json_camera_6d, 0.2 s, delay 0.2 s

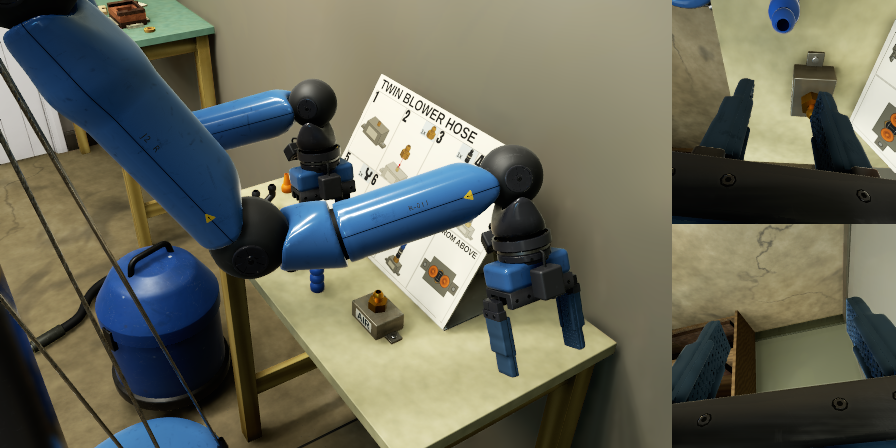R 256 158 824, 21 97 15, 90 -25 36, 94. L -12 19 1108, 11 92 37, 92 -23 31, 47. Camera 779, -1 -83 -56
{"right": {"position": [0.256, 0.158, 0.824], "rotation": [-0.385, -0.063, 0.921, 0.898, -0.255, 0.358], "gripper": 0.094}, "left": {"position": [-0.012, 0.019, 1.108], "rotation": [-0.375, -0.305, 0.876, 0.921, -0.234, 0.312], "gripper": 0.047}}

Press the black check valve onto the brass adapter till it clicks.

{"right": {"position": [0.255, 0.158, 0.823], "rotation": [-0.384, -0.062, 0.921, 0.898, -0.255, 0.358], "gripper": 0.094}, "left": {"position": [-0.071, -0.001, 1.148], "rotation": [-0.788, 0.048, 0.614, 0.518, -0.488, 0.703], "gripper": 0.052}}
